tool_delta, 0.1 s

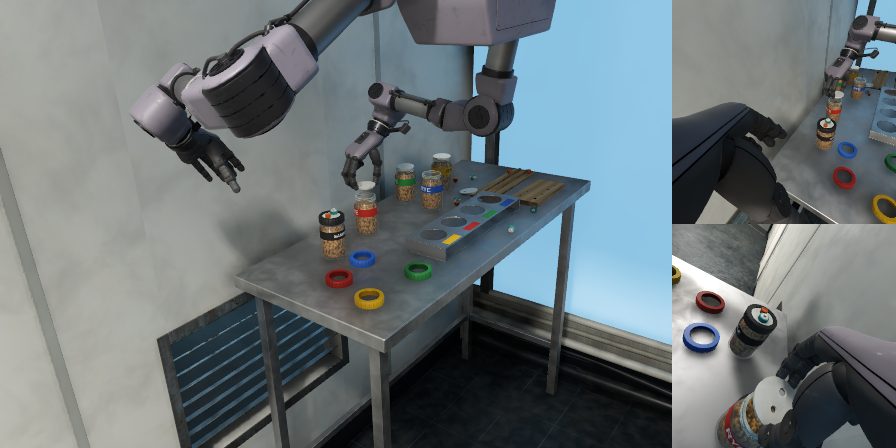R 41 537 1530, -1 100 -1, -88 -1 -47, 50, tips 15 12 125, 23 77 125, 5 76 125, -12 43 56, -28 40 51. L -226 366 1119, 49 87 7, 15 0 -99, 96, tips 15 12 123, 26 -105 124, 5 -106 125, -16 -106 122, -40 -102 103. Base. Camera 687, -3 39 92, 100 7 0

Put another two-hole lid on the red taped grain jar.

R500499503500500500485t502520498i499490499m500491498r500500500l500500500 L500500500t500500500 B500500500
